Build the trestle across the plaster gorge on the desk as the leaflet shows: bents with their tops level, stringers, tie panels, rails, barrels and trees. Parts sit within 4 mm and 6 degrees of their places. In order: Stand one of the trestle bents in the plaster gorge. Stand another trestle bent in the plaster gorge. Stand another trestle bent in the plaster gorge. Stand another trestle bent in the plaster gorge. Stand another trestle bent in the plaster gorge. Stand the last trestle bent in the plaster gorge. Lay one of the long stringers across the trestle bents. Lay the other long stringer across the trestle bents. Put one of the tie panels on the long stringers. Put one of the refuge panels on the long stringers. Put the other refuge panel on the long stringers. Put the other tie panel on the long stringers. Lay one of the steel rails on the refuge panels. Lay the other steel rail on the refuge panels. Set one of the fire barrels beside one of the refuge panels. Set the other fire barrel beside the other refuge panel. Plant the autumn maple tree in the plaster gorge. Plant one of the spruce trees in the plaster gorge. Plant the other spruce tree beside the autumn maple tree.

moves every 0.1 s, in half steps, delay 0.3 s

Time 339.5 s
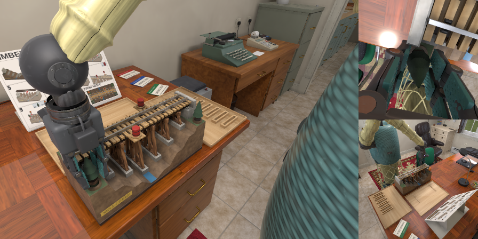C535 R457588322500600500569500572031e529456371

R499512498
R499512498
R497510499
R497506499
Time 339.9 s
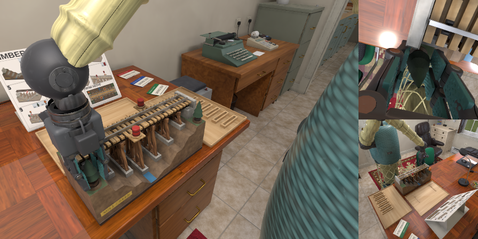C535 R457590322500600500569500572031e528456371

hold
hold
R499504498500500500515
hold
hold
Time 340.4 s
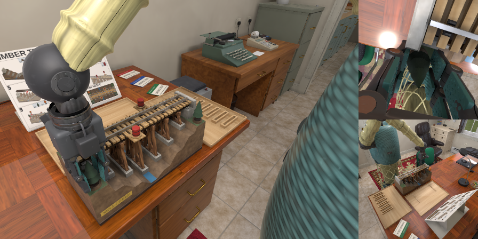C535 R457591322500600500569500572031e528457371

hold
hold
hold
R497496499
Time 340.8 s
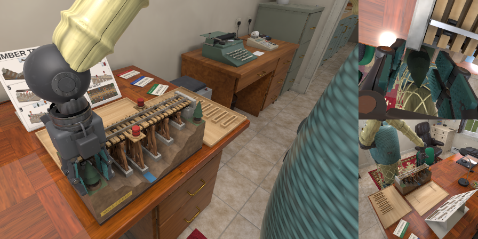C535 R457591322500600500569500572046e528457371

R497488499
R497476499
R499468498e541472527
R500462500
R498456501
R497444499
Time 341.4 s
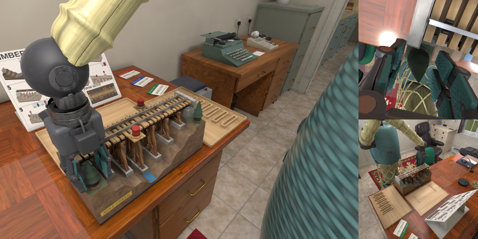C535 R457587322500600500569500572046e530455372

R502434496e560462528
R521432492
R542436485
R559450478
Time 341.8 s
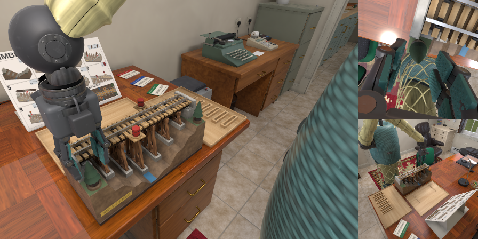C535 R457577322500600500569500572046e535451372

R564468475e577454520
R553482481
R540490489
R523496489
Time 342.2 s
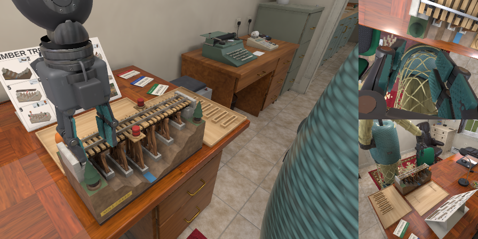C535 R467562318499600500569500572046e548440373

R509500492
R501502497
hold
hold
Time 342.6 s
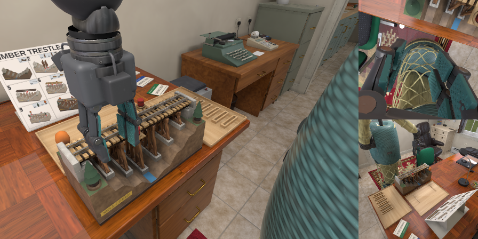C535 R475560316500600500569500572046e552437372

hold
hold
hold
hold
